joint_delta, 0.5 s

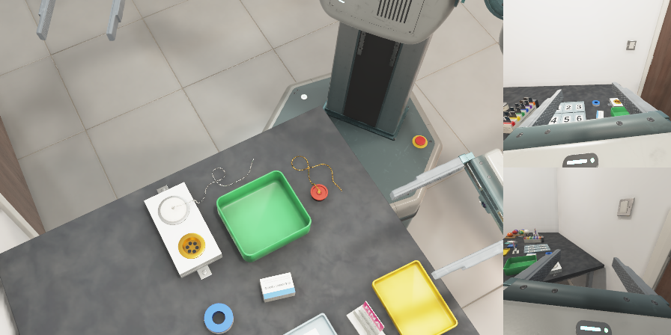R joints -22 41 58 131 -84 54 -19, 460 -492 228, 93 37 -7, 37 -93 -6, 128. L joints 26 39 8 134 -110 65 11, 593 237 280, 75 -65 -11, -64 -76 15, 122. Torso joints 595. Camera 997 170 1141, -41 -22 -89, -44 90 -2

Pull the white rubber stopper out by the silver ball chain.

L718563371524654668682484
